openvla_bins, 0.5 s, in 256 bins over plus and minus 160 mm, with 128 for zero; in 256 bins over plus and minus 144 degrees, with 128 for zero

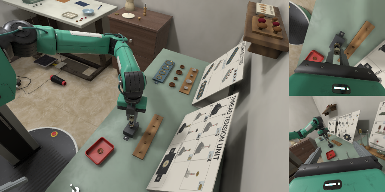R -279 262 396, 80 -33 50, 55 73 -40, 110. L -55 94 721, -8 69 72, 99 14 -2, 20. Camera 695, 8 -69 -72

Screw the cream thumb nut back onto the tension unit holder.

128 128 128 128 128 128 255 128 132 133 128 128 128 1
